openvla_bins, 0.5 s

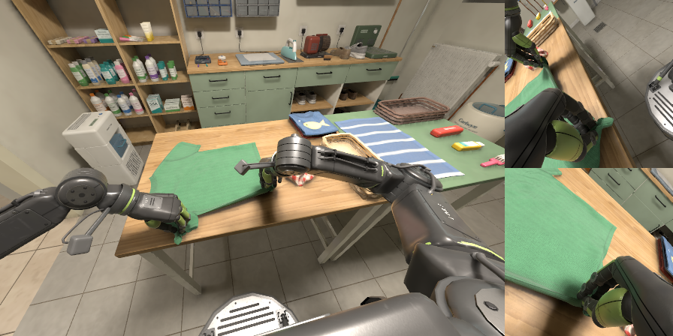R 46 58 537, 1 75 66, -21 -64 73, 0, tips 15 50 120, 25 54 126, 3 55 126, -12 48 122, -28 49 109. L -213 169 463, 0 70 72, -98 15 -15, 0, tips 16 -45 122, 20 -61 126, 3 -59 125, -12 -54 122, -28 -55 110. Base. Head -12 45. Camera 471, 0 -71 -71

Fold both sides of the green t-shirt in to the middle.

126 124 127 126 129 127 0 128 128 128 128 128 128 128 128 128 128 128 128 128 128 128 124 106 113 128 128 128 0 128 128 128 128 128 128 128 128 128 128 128 128 129 129 128 128 128 128 128 128
